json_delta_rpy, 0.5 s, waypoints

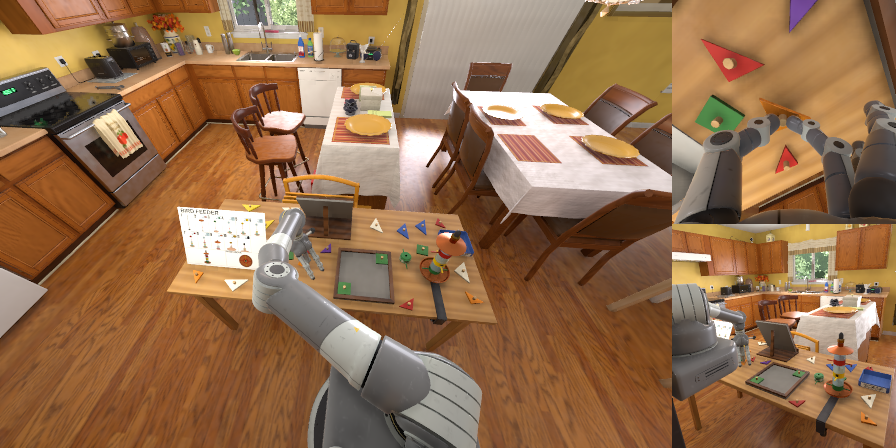R 597 393 58, -4 -4 -100, -63 -78 6, 7, tips 0 -18 175, 30 109 169, 0 13 178, -30 111 167. Base. Camera 18 165 1000, 66 7 -75, 11 -99 0

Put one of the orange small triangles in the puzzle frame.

{"arm": {"position": {"x": -32.8, "y": -89.0, "z": 22.9}, "rotation": {"roll": -0.4, "pitch": 0.0, "yaw": -24.7}, "grip": 0.00, "thumb": {"thumb_x": 0.0, "thumb_y": 10.0, "thumb_z": -3.0}, "index": {"index_x": 0.0, "index_y": -11.2, "index_z": 6.8}, "middle": {"middle_x": 0.0, "middle_y": -15.0, "middle_z": -6.0}, "ring": {"ring_x": 0.0, "ring_y": -16.2, "ring_z": 8.4}}}
